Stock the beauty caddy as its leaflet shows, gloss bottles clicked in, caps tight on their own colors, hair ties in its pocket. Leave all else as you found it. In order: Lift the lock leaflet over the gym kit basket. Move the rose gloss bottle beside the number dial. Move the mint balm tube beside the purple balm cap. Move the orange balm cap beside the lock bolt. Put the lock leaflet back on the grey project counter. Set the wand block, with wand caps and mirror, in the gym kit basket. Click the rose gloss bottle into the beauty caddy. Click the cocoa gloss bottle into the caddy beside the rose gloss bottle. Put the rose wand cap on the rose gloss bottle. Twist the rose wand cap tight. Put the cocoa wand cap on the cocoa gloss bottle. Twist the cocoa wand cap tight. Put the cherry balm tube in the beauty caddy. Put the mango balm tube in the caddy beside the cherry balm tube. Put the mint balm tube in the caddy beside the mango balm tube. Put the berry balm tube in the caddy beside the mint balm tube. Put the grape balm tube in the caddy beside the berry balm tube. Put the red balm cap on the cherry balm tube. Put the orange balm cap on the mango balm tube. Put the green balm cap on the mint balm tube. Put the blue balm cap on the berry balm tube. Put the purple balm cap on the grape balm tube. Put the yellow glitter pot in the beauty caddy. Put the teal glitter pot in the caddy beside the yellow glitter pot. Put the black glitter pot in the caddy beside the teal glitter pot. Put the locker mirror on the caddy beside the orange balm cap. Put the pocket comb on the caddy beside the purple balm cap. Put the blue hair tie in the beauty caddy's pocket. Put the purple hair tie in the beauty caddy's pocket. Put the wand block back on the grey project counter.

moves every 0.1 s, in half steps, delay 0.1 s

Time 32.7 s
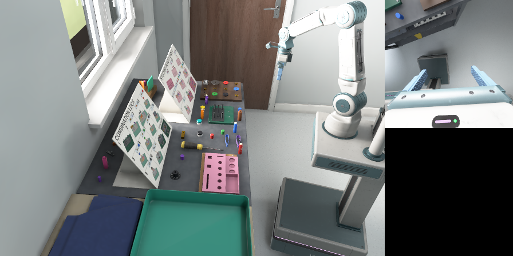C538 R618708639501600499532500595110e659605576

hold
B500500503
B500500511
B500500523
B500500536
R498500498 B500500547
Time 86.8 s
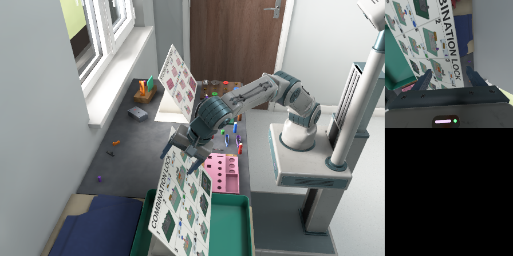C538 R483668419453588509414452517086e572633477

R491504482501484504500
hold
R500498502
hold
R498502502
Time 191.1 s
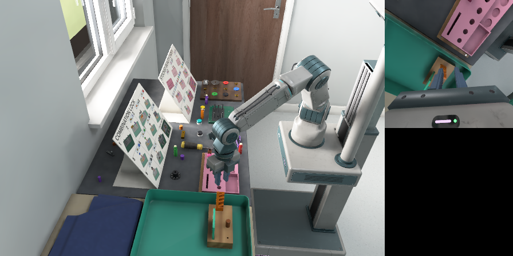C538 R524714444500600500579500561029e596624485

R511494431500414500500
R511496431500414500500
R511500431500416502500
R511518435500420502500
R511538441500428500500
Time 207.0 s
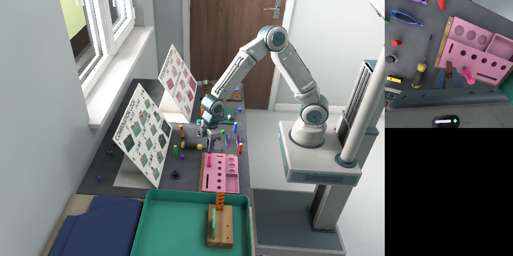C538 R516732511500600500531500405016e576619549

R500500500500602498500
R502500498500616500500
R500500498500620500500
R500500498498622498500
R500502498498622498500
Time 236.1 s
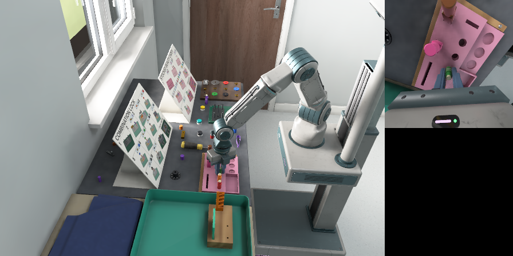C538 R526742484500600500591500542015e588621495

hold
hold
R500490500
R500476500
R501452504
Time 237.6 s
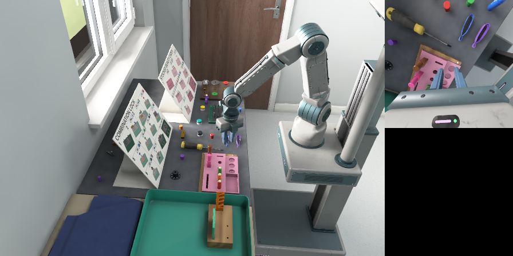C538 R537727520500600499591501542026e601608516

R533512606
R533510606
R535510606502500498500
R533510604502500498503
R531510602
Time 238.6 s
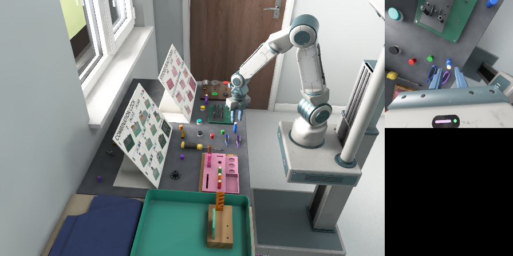C538 R551732564500600500591500542029e599606533

hold
R500516502
R502534502
R502546500
R500548500
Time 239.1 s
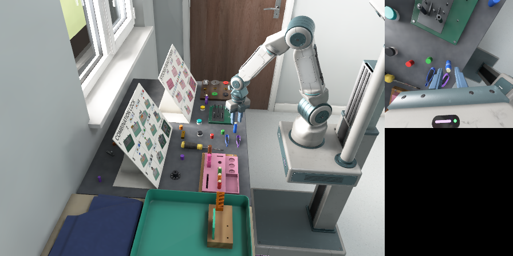C538 R552738564501600500591500542029e594608533

R500538500
R500524500
R500510500
R500504500
hold
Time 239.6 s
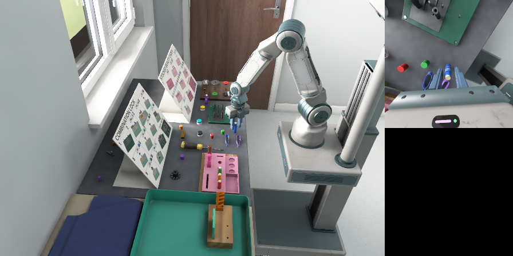C538 R552743564500600500591500542029e588611534

hold
R500498500500500500471
hold
hold
hold
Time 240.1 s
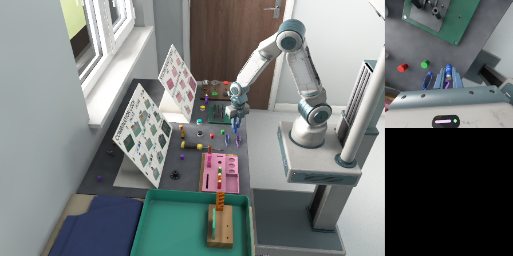C538 R552743564500600500591500542015e588611534

R500498500
R500484500
R500466500
R498438498
R498418491
R490420468
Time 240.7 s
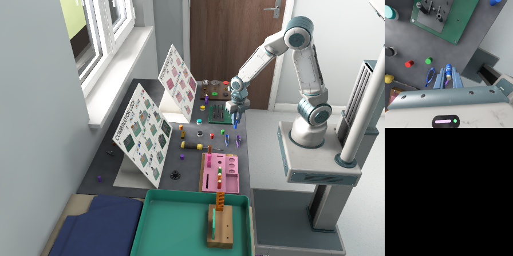C538 R551734564500600500591500542015e595608533

R482438444
R471468419
R466490402
R462502393e488506459
R462504391e482508454
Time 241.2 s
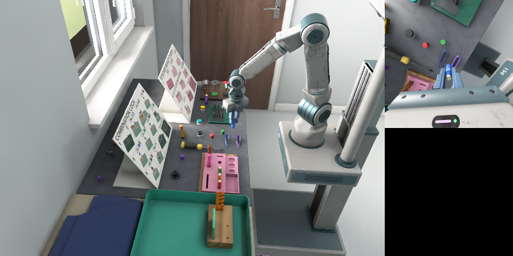C538 R545723545501600501591499542015e607604530

R464506391
R464506393498500502500
R464504393
R464504393
R464504393
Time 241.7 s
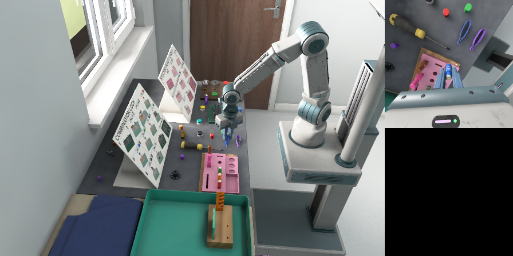C538 R535724517500600500591500542015e602607518

R463508395
R468522410
R476536432
R487542463
R495538485
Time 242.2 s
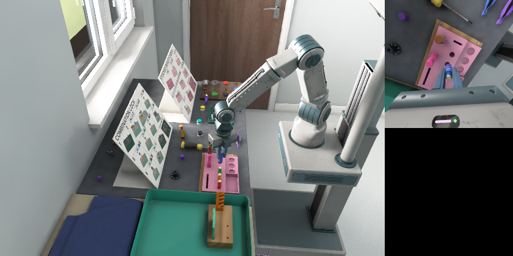C538 R527731493500600500591500542015e593615503

R498522498
hold
R500500502
hold
hold
hold
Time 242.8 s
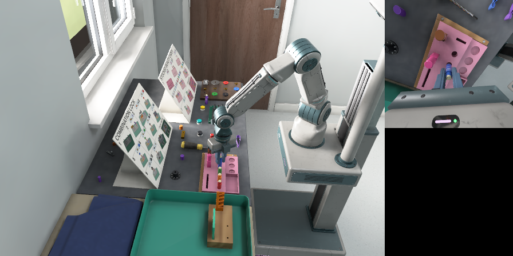C538 R527734493500600500591500542015e591616502

R502506500
R502514500
R500516502
R500514502
R500516500
R500522500
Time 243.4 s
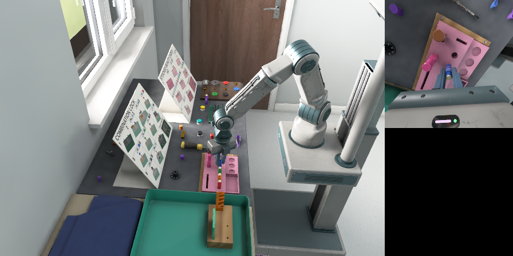C538 R527738493500600500591500542015e589618501

R500522500
R500518500
hold
hold
R500502500500500500510
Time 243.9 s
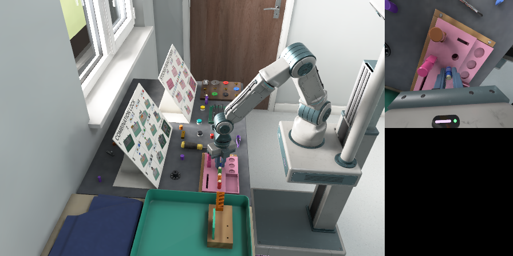C538 R527742493500600500591500542015e587619500

R500502500500500500508
R500500500
R502484500
R502462502
R500436508e534476515
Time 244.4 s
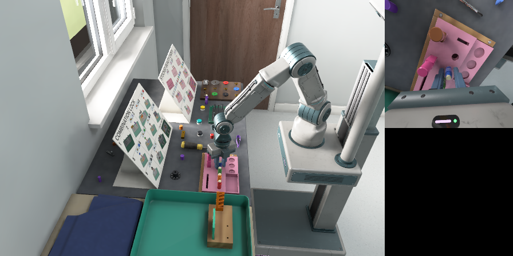C538 R527741493500600500591500542023e588619500

R499420518500502500500
R497432546500504500500
R495456578500508500500
R493484602500510498500
R491500610500510498500
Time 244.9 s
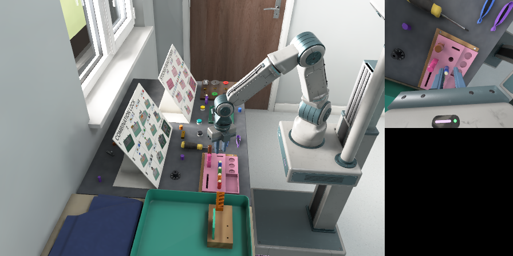C538 R526724505500600500592500538023e595611510

R492506615500510500500
R492506617500510500503
R494506617502510500500
R492508615502510500500
R492508615500512500500
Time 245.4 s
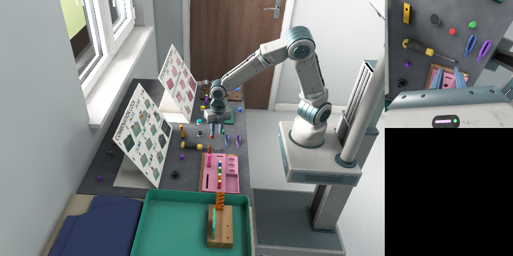C538 R524726536500600500596500530026e589611520

R492506615500512500500
R492506615502510500500
R492506615502510500500e463518534
R494506617500510500500e460522537
R494508615500510500500
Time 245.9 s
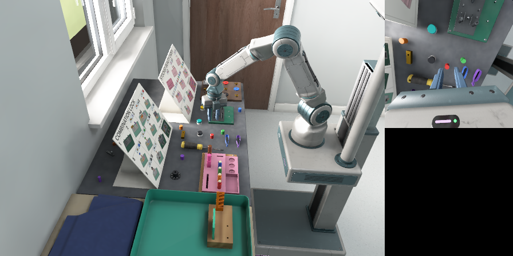C538 R522727563500600500598500521026e582614528

R492506615502510500500
R492506615502512500500
R492506615500512500500
R494508615500510500500
R492506615500510500500
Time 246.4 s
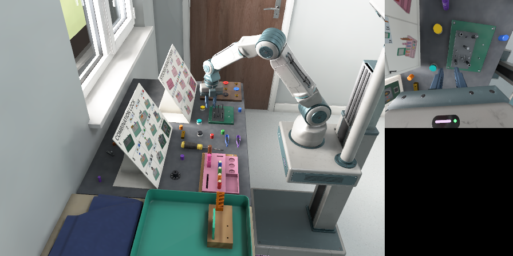C538 R520729593500600500599500511026e571622541

R492506615502510500503
R493506613502510500500
R494506603500510502500
R495504578500508502500
R496504552
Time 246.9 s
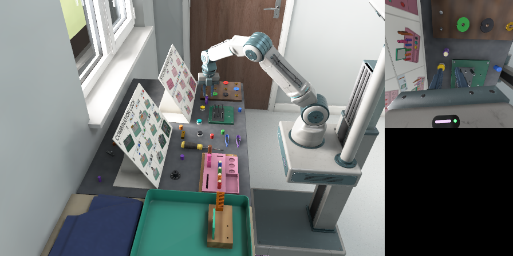C538 R518731623500600499600500502029e564633559

R497502524502502500500
hold
hold
hold
R498516502
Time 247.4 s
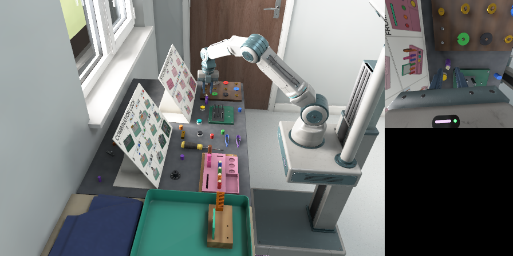C538 R518732630500600500600500499029e562636564

R496532501
R496546499
R498550500
R500540500
R500524500
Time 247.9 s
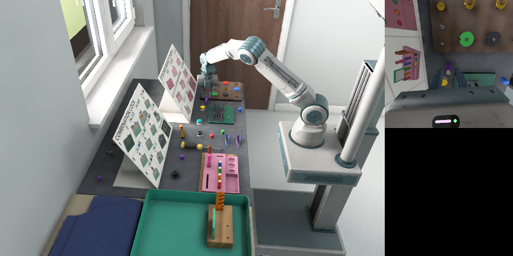C538 R517740630500600500600500499029e560640565

R500510498
hold
R500500500
hold
R500500500500500500471
hold
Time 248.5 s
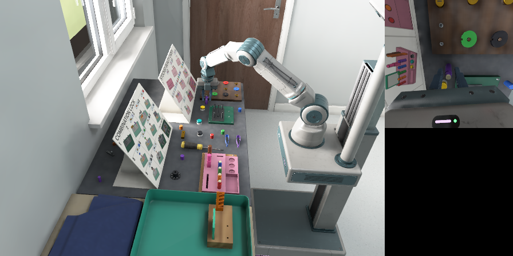C538 R517743630500600500600500499029e559641566

hold
hold
R500496500
R500482500
R500462500
R501434496e514474482
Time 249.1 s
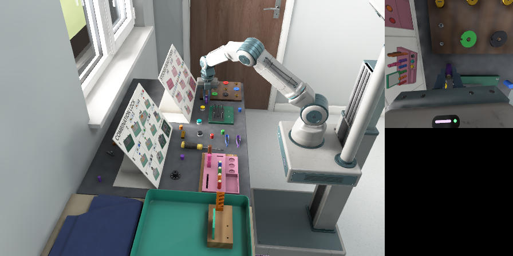C538 R517742630500600500600500499015e559640566

R502416490500498500500e519464475
R503420464500496500500
R507438434500494500500
R508468408500492498500
R509490392498490498500
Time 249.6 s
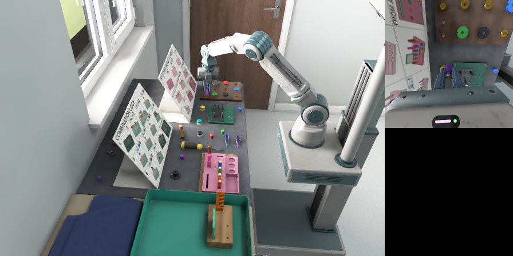C538 R518724623499600500600500502015e565630557

R508502385498488500500
R510502384500488500500
R510502384500488500500
R508504383500490500500
R508504383498490500500
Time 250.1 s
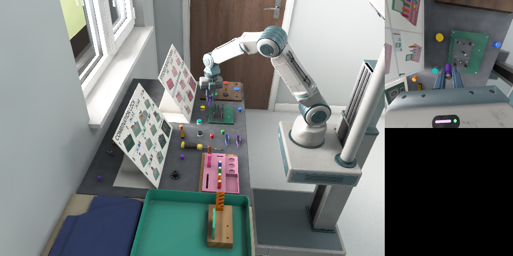C538 R520723590500600500599500513015e577617538

R510502384498488500500
R510502384500488498500
R510502384500488498500e534484452
R508502383498490500500e531488455
R508502385498490500500
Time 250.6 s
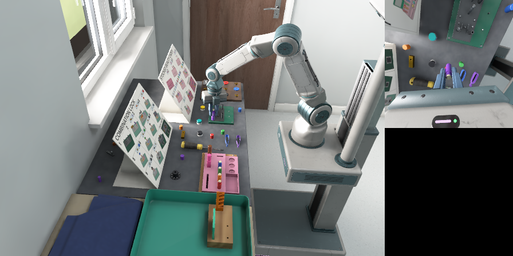C538 R523724562500600501597500523015e585613528

R510502386500488500500
R510504384500488500500
R510502384498488500500
R510504384498488500500
R508502383500490500500
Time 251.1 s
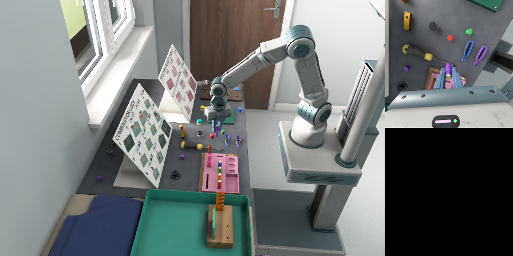C538 R526725528500600500594500534015e593610516

R508506385500490500500
R508522404498490500500
R506538426498492500500
R502542458
R501538482
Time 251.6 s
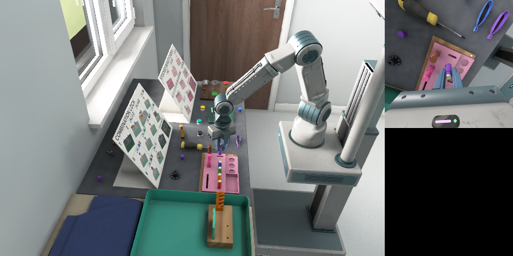C538 R527729505500600500591500541015e594613508

R500524498
hold
hold
hold
hold
R500506500
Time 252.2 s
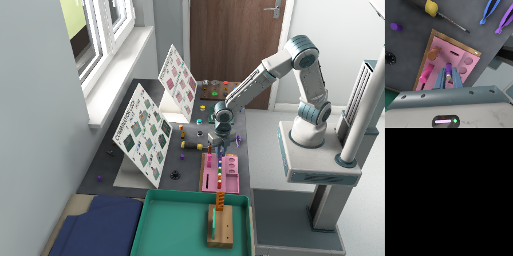C538 R528735502500600500591500541015e591615506

R502512498
R502514498
R500514500
R500518502
R500522500
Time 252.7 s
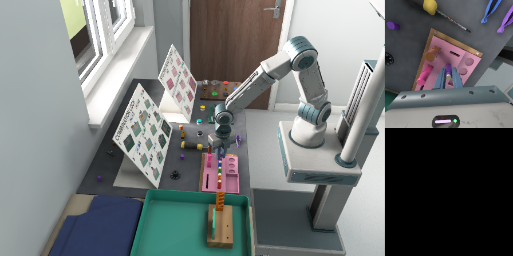C538 R528738502500600500591500541015e589616505

R500522500
R500516500
R500508500
hold
hold
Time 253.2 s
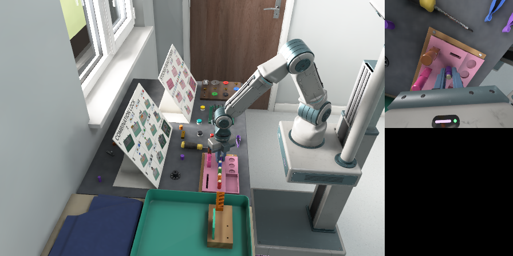C538 R528741502500600500591500541015e587618504

R500502502500498500510
R500502502500498500508
R500502500500500500500
hold
R500492500
R500478502
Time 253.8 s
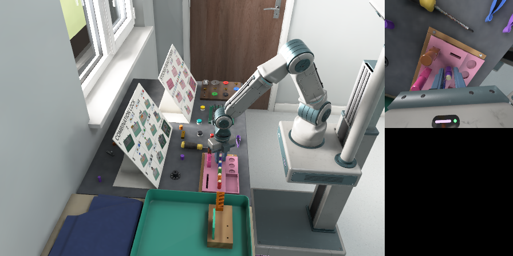C538 R528742502500600500591500542023e587617504

R499456504
R499432506
R498426522
R495440548
R492468574500500500503
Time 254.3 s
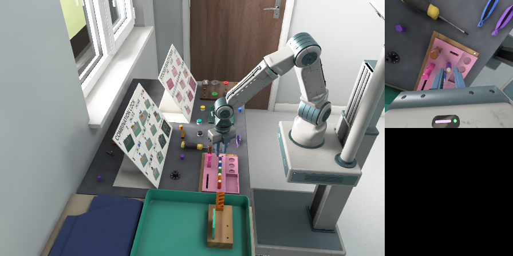C538 R528729504500600500591500542023e594612509

R488492593e491496527
R488508604500500500504
R488512606
R488512606
R486512605502500500500
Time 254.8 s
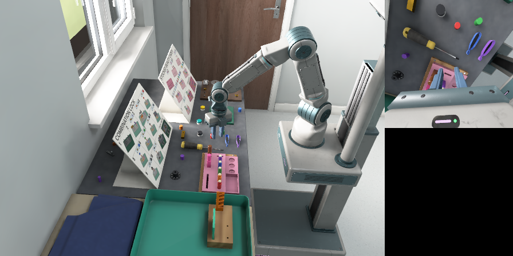C538 R525726528500600499591500542027e591611517

R487512599
R489512590502500500503
R493514568
R495520538500500500500
R497520514
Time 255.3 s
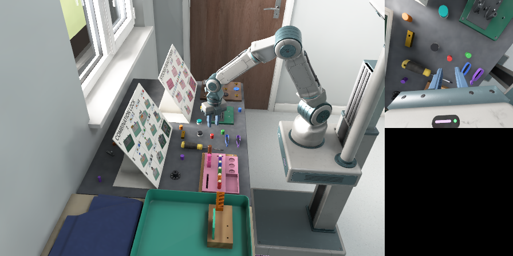C538 R522730553500600500591500542030e582614526

hold
R502502500
hold
hold
R500514498
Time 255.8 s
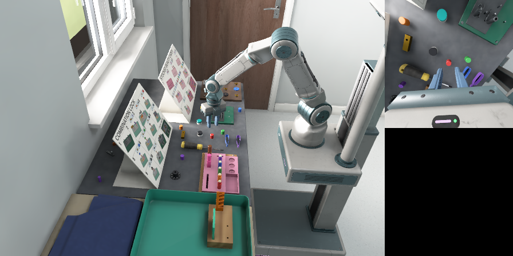C538 R522732554500600500591500542030e581615526

R502530498
R502552498
R500564500
R500560500
R500548500
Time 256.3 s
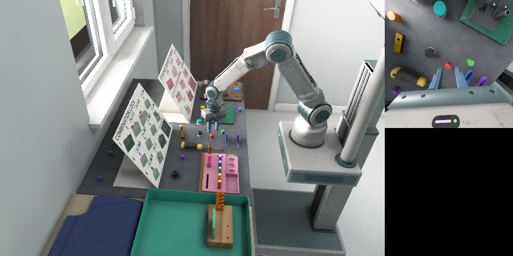C538 R522742554500600500591500542030e575619526

R500532500
R500520500
R500508500
hold
hold
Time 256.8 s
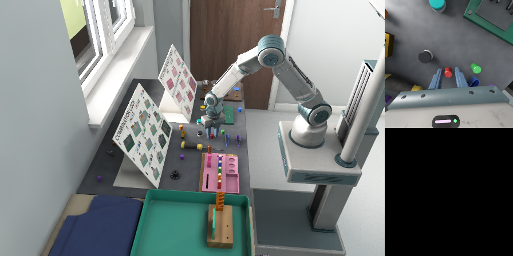C538 R522750554500600500591500542030e570623527

R500500500500500500470
hold
hold
hold
R500492500
R500478500
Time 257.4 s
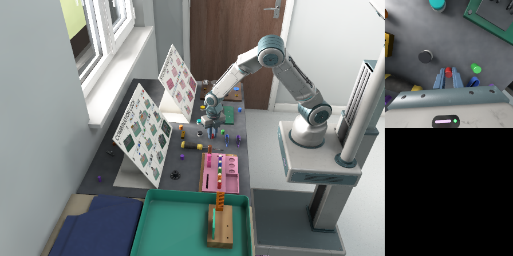C538 R522750554500600500591500542017e570623527

R500454500
R502428500
R501412496
R500408490
R500420469
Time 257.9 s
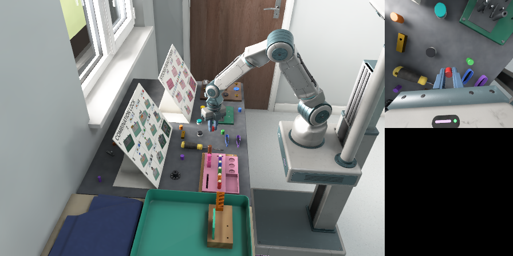C538 R522734553500600500591500542017e582614526

R501442441
R504466415
R503486399e526494460
R502498393
R503502391
